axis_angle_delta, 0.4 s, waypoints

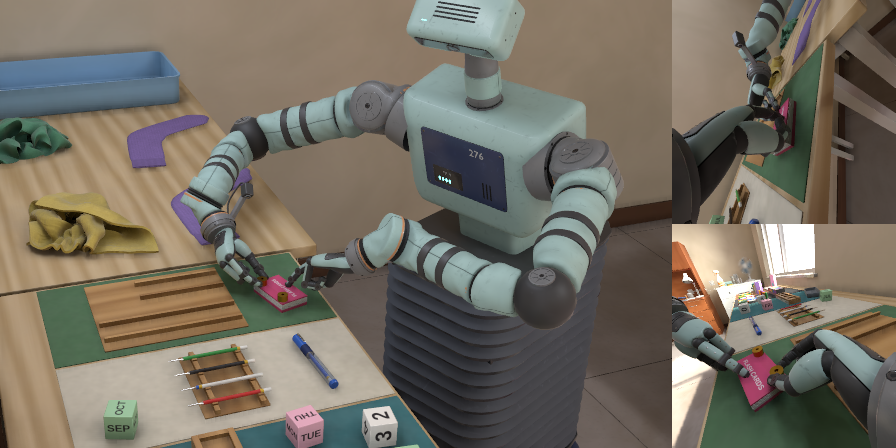R 496 -165 27, -35 74 -58, 90 44 1, 4, tips 14 28 104, 13 51 105, 6 37 57. L 460 -70 12, 32 -17 -93, -29 92 -27, 0, tips 28 -65 80, 24 -93 102, 5 -34 53. Base. Camera 1491 948 868, -66 -61 -44, -70 72 4

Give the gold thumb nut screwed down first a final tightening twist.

right position: 0.0 -0.1 -0.2; rotation: -0.03 0.01 -1.00 13.9; gripper: 0.0; thumb: 0.3 3.4 -2.0; index: 0.8 -3.4 -2.2; middle: 0.0 0.0 -0.2
left position: 0.2 0.3 -1.5; rotation: 0.97 0.20 0.16 3.4; thumb: 0.0 0.0 0.1; index: -0.1 3.3 0.4; middle: 0.0 0.0 0.0
base: 0.0 0.0 0.0
